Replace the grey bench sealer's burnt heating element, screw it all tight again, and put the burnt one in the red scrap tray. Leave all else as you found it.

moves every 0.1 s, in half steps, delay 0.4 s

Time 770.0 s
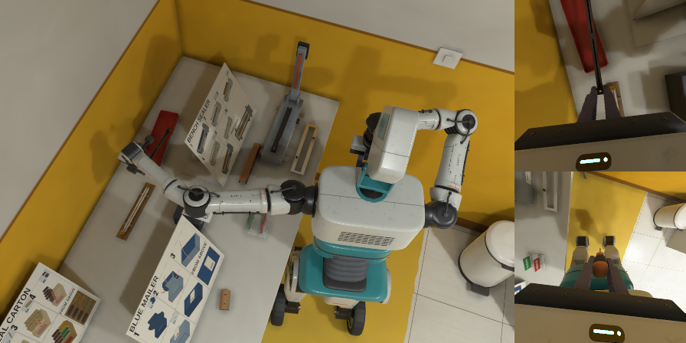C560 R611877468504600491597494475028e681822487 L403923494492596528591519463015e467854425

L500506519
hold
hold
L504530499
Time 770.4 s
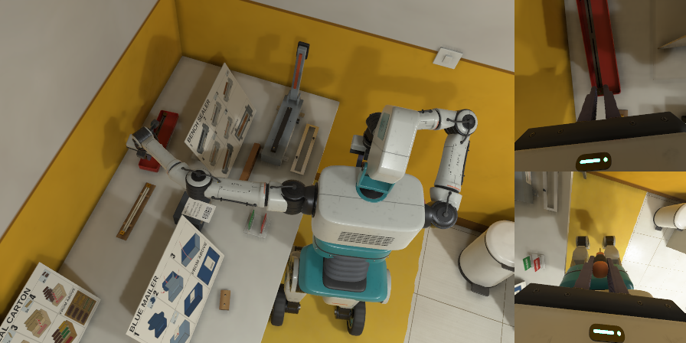C560 R611877469504600491597494475028e681822487 L404930514486595528595520477015e467856442

L506558500
L504560499
L501548498502498501500
L500534500
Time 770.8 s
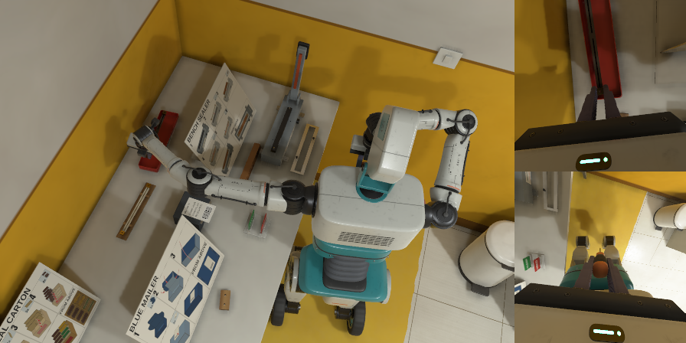C560 R611877468504600491597494475028e681822487 L404931515486595528595520478015e467857445

L502520501500500500500
L500508500
hold
L500500500
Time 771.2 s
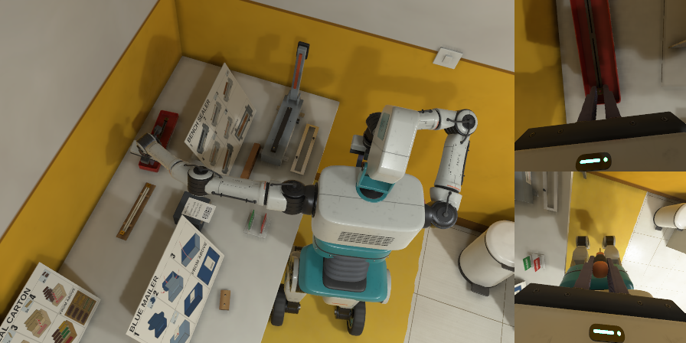C560 R611877468504600491597494475028e681822487 L405944514486595528596521479015e468858447

hold
L500500500500500500511
hold
hold
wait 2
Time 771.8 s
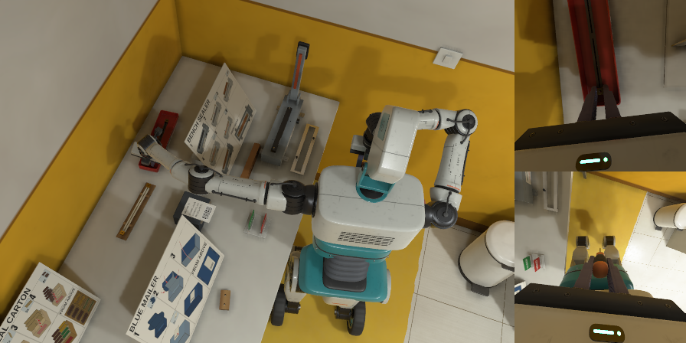C560 R611877468504599491597494475028e681822487 L405946515486595528595521479015e468859448

hold
L500478500
L501456498500500500504
L499436485498502499500
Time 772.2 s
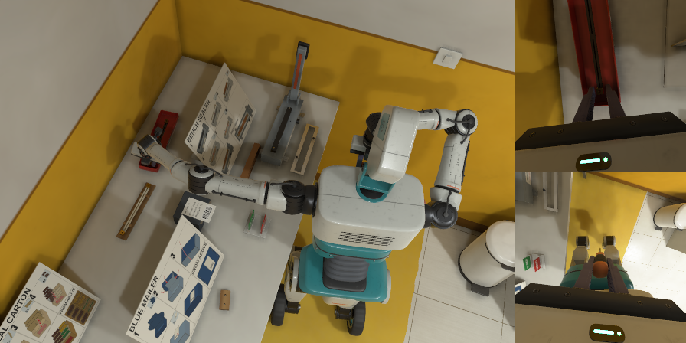C560 R611877468504600491597494475028e681822487 L405946515486595528595521479026e468859448

L498430468494502498500
L493454437489504494500
L491486409483506493500
L491502398482506492500
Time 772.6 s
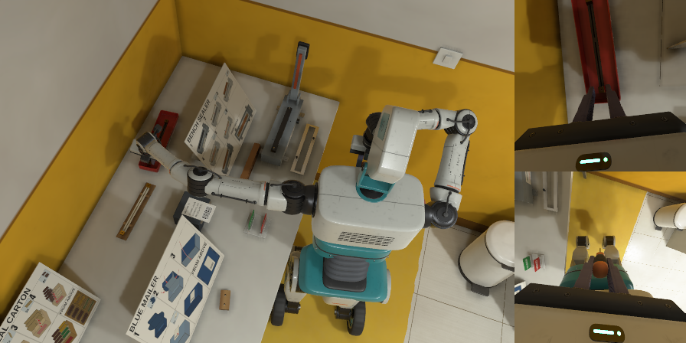C560 R611877468504599491597494475028e681822487 L405939514486595528595521478026e468858446

L491504396482506492500
L492502394482506492500
L492502394482506490500
L491504396482506490500
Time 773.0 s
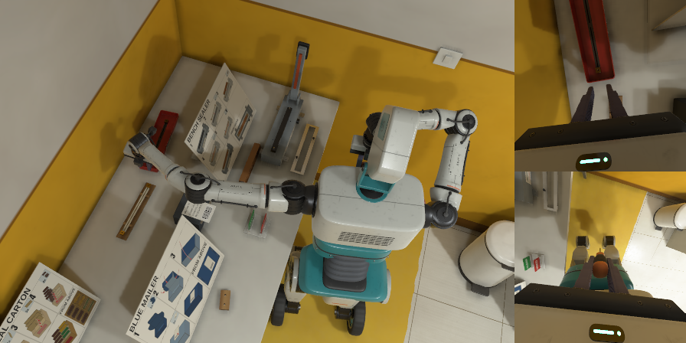C560 R611877468504599491597494475028e681822487 L403931499490598519595515473030e467855438

L491504405482506492500e501504490
L494500441489504496500
L500500481
L501500498
